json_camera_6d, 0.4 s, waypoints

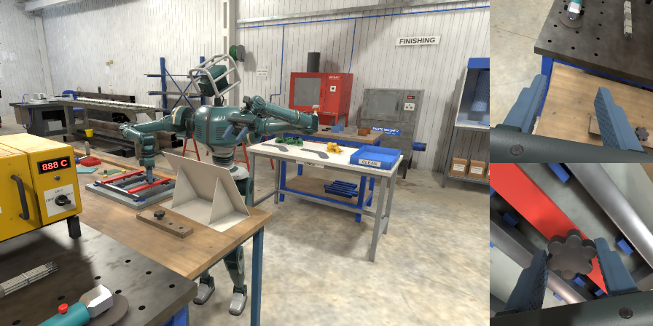R -500 83 1565, -1 96 28, 44 26 -86, 46. L -49 -91 1104, -45 71 -55, -86 -17 48, 49. Base. Camera 619, 2 -96 -28
{"right": {"position": [-0.500, 0.083, 1.565], "rotation": [0.897, -0.110, 0.427, 0.441, 0.256, -0.860], "gripper": 0.046}, "left": {"position": [-0.049, -0.091, 1.104], "rotation": [-0.246, -0.687, -0.684, -0.858, -0.173, 0.483], "gripper": 0.049}, "base": [0.000, 0.000, 0.000]}

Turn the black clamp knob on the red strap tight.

{"right": {"position": [-0.501, 0.083, 1.566], "rotation": [0.986, 0.061, -0.153, -0.164, 0.270, -0.949], "gripper": 0.033}, "left": {"position": [-0.049, -0.091, 1.104], "rotation": [-0.246, -0.687, -0.684, -0.859, -0.174, 0.483], "gripper": 0.049}, "base": [0.000, 0.000, 0.000]}
